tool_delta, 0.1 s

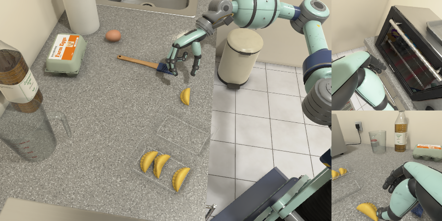R 89 638 599, -1 79 -61, -99 -10 -12, 42, tips 15 19 125, 23 75 125, 6 75 125, -10 40 66. L 233 490 -140, -48 58 66, 55 -39 74, 96, tips 15 12 123, 21 -106 124, 4 -106 125, -13 -107 122. Camera 1613, 4 82 57, 100 -5 0

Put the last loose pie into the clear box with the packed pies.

R500500500500499500499t500500500i500500500m500500500r500500499 L500500500500500500500
